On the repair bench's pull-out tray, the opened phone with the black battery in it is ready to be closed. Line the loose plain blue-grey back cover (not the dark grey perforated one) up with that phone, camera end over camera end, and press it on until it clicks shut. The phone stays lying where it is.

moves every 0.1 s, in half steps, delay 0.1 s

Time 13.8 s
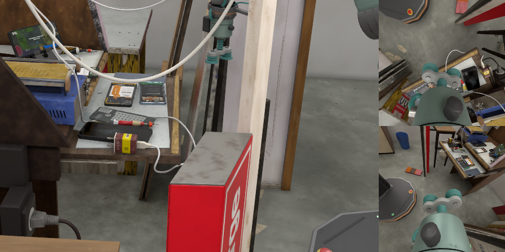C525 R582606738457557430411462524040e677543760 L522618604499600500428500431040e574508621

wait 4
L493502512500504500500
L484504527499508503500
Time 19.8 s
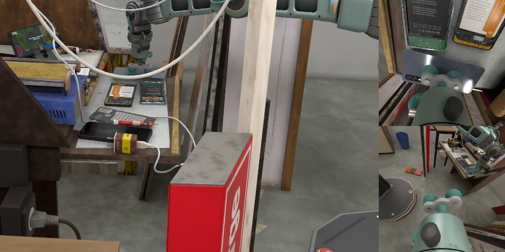C525 R582606738457557430411462524040e677543761 L471661688500600500400500507000e538591646

L507478478500532500500
L508486476500536500500
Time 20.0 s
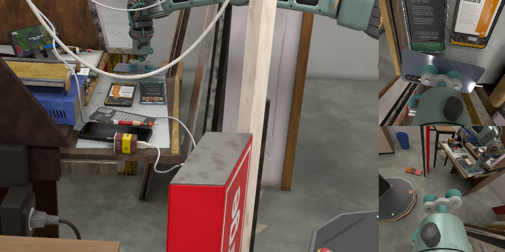C525 R582606738457557430411462524040e677543761 L472658686500600500401500517000e538584646

L509488473500536500500
L509490473499536498500
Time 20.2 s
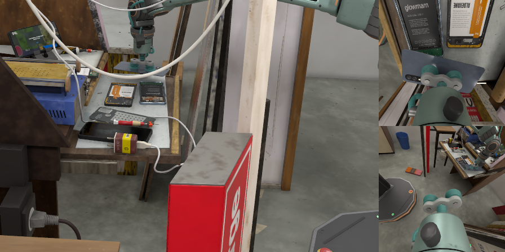C525 R582606738457557430411462524040e677543760 L472657683499600500405499531000e538579646

L510494475499536498500
L511498473500536500500
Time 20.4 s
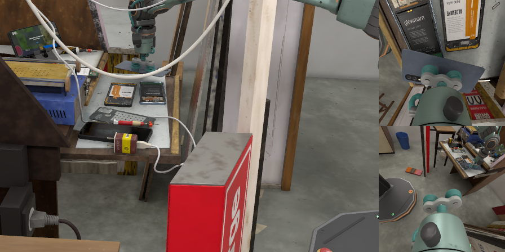C525 R582606738457557430411462523040e677543760 L474656680500600500411500546000e539574646

L510496472500536500500
L510498472500536500500
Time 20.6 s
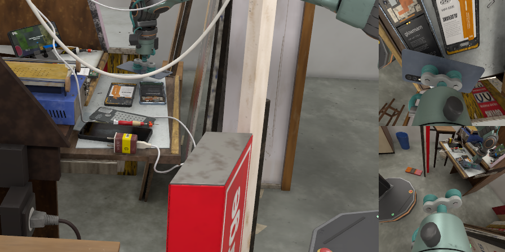C525 R582606738457557430411462524040e677543760 L474656677499600500417500555000e539572646

L509500473500536500500
L509502473499536498500
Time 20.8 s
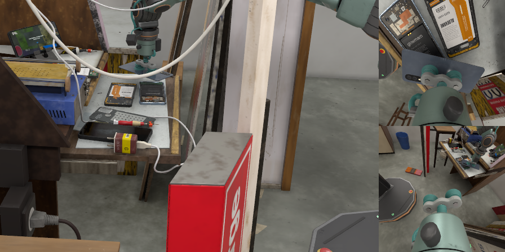C525 R582606738457557430411462524040e677543761 L476655674499600500425499566000e540570647

L510502472499536498500
L510504472500536500500
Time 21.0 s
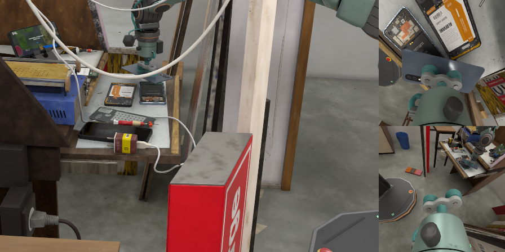C525 R582606738457557430411462524040e677543760 L476656671500600500435500576000e541569648

L509504473500536500500
L509506473500536500500
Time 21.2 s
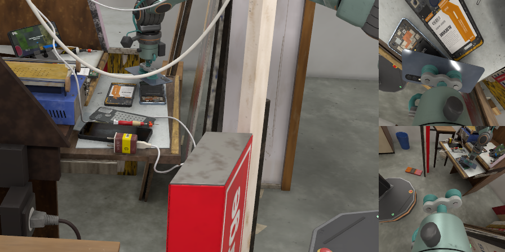C525 R582606738457557430411462524040e677543761 L478656668500600500446500584000e542568649

L509508473500536500500
L509508473500536500500
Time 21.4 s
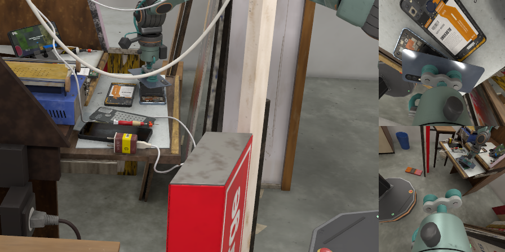C525 R582606738457557430411462524040e677543760 L479657665500600500458500591000e543567650

L510508475500534500500
L509512477500534500500
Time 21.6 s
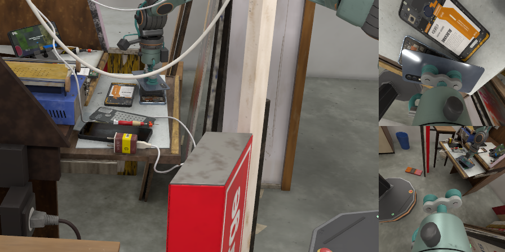C525 R582606738457557430411462524040e677543760 L479658662499600500471500596000e543568651

L506514480500532500500
L505510485499522498500
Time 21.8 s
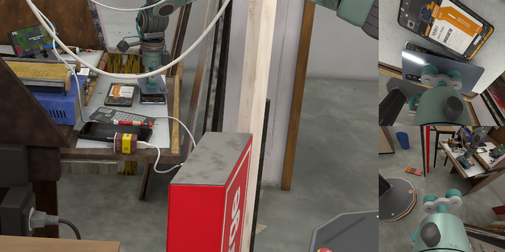C525 R582606738457557430411462524040e677543760 L480659660499600500483500599000e544568653

L503506491500512500500
L502504496500506500500
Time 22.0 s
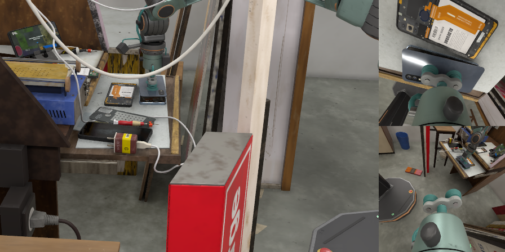C525 R582606738457557430411462524040e677543760 L481660659500600500490500600000e544569653

hold
L500500500
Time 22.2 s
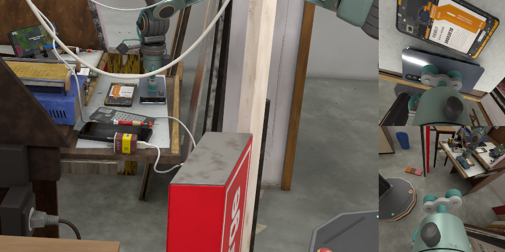C525 R582606738457557430411462524040e677543760 L481660659500600500492500600000e544570653

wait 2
L500508500
L498516501
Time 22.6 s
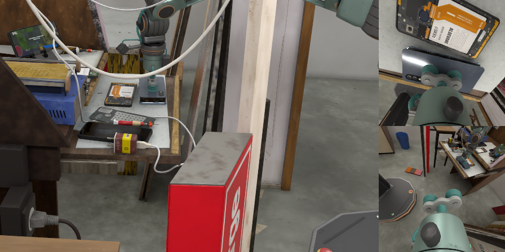C525 R582606738457557430411462524040e677543760 L481661658500600500492500600000e544570653

L497516499
L499512498501500502500
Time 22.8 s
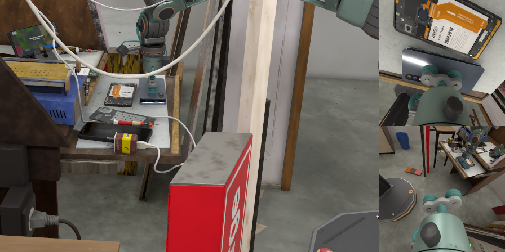C525 R582606738457557430411462524040e677543760 L481662659500600500492500600000e544571653

L500510500
L500512500
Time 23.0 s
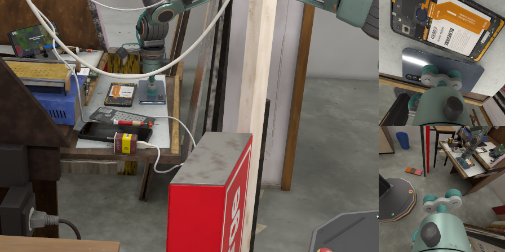C525 R582606738457557430411462524040e677543760 L481664658500600500492500600000e544572653

L500518500
L500526500
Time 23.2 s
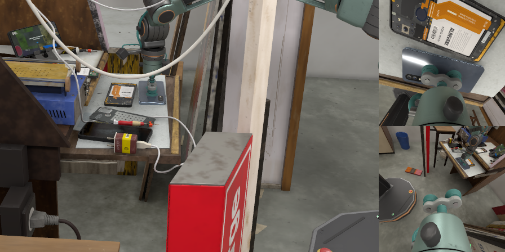C525 R582606738457557430411462524040e677543760 L481664658499600500492500600000e544572653

L500532500
L502536499
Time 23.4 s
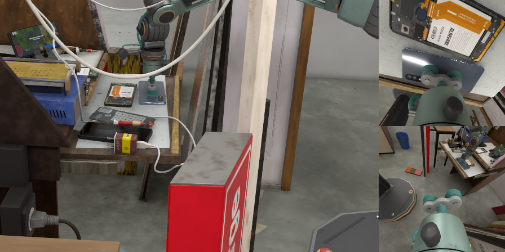C525 R583605738457557430411461524040e677543761 L481664658499600500492500600000e544573653

L502536499
L502536499
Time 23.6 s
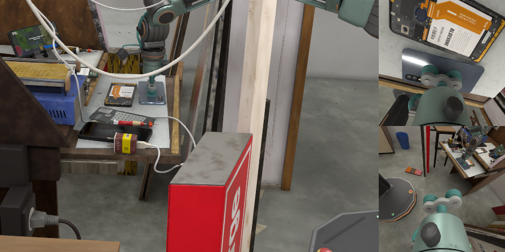C525 R583605738457557430411461523040e677543761 L481664658499600500492500600000e543573653

hold
hold
L502530499501500497530
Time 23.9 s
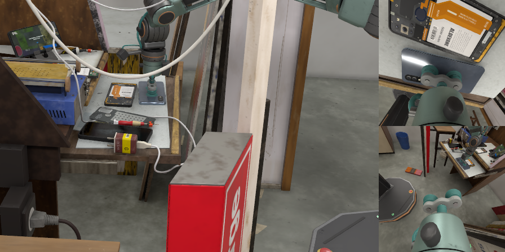C525 R583605738457557430411461524040e677543761 L481665658499600500492500600000e543573653

L502522499
L500512500
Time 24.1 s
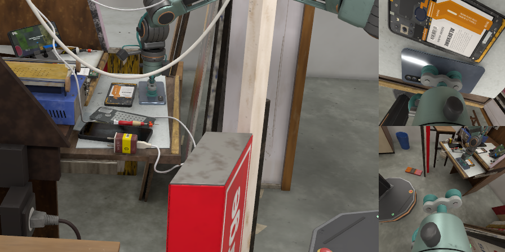C525 R583606738457557430411461524040e677543761 L481665658499600500492500600000e543573653

L500500500
L500482500
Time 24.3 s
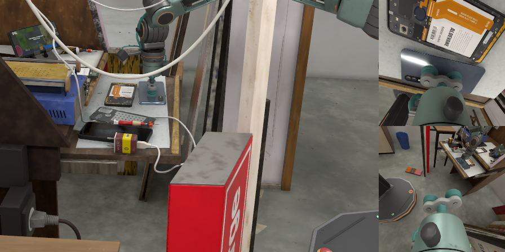C525 R582606738457557430411462524040e677543760 L481665659500600500492500600040e543573653

L502468499501500502500
L504450499505500511500
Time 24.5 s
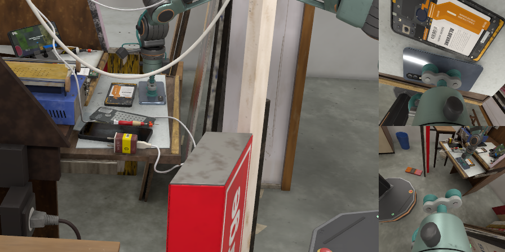C525 R582606738457557430411462524040e677543760 L481662658500600500492500600040e544572653

L511436498509500521500
L519424492510500527500
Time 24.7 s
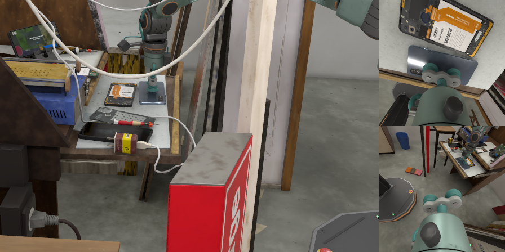C525 R582606738457557430411462523040e677543760 L481657658494600503492497600040e546567655

L527422487511500528500
L535432484510500527500
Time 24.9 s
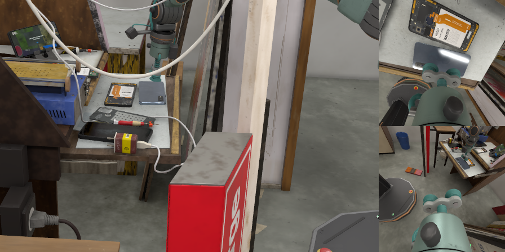C525 R582606738457557430411462523040e677543760 L484648657484598507493492599040e553560660

L537446483508500523500
L527462487507500517500
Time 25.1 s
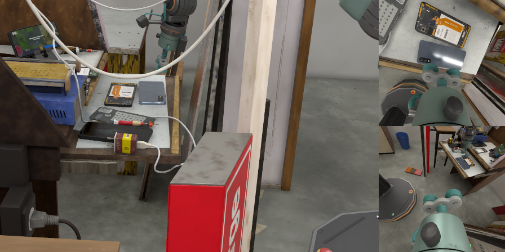C525 R582606738457557430411462523040e677543761 L488641656474596511494487599040e561553665

L519478492504500509500
L509492496502500503500
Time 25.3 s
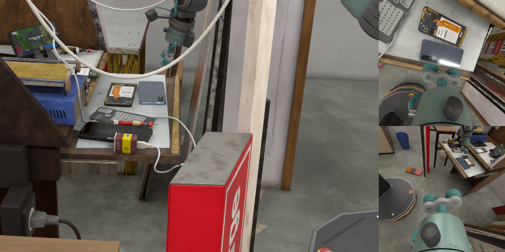C525 R582606738457557430411462523040e677543760 L491637654468594513495484599040e566550667

hold
L500502500500500500500
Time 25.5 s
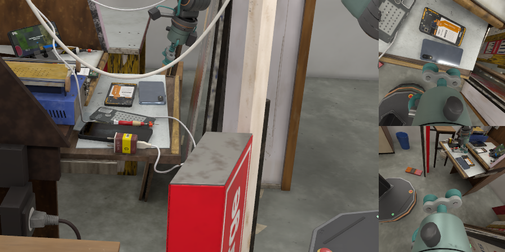C525 R582606738457557430411462523040e677543760 L491637654467594514495484599040e568549668

hold
hold
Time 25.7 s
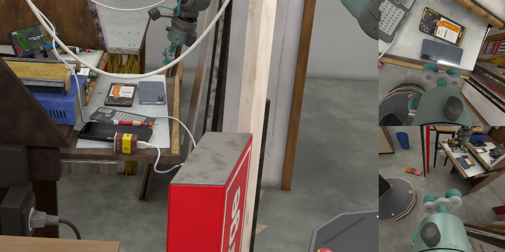C525 R582606738457557430411462524040e677543760 L491637654467594514495484599040e568549668

hold
hold
